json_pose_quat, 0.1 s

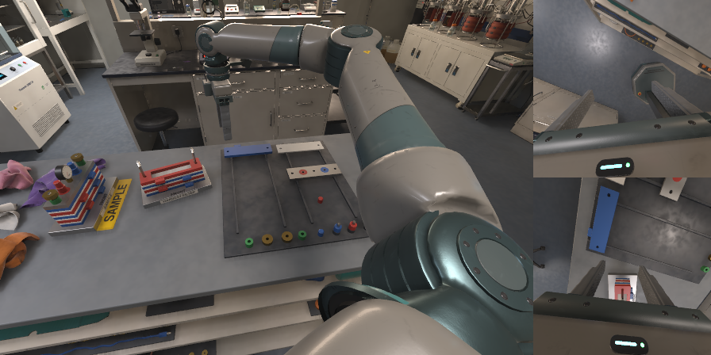R 691 -416 179, 1 0 -100, -91 42 -1, 73. L 385 378 380, -1 -1 -100, 0 -100 1, 128. Base. Head -43 42. Camera 116 -57 577, 54 -51 -68, -69 -73 0
{"right": {"position": [0.691, -0.416, 0.179], "rotation": [0.003, -0.537, 0.844, -0.002], "gripper": 0.073}, "left": {"position": [0.385, 0.378, 0.380], "rotation": [0.003, 1.000, 0.000, -0.003], "gripper": 0.128}, "base": [0.000, 0.000, 0.000], "head": [-0.756, 0.739]}

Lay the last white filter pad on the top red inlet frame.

{"right": {"position": [0.670, -0.486, 0.169], "rotation": [-0.002, -0.523, 0.852, 0.000]}, "left": {"rotation": [0.002, 1.000, 0.000, -0.003]}, "head": [-0.754, 0.739]}
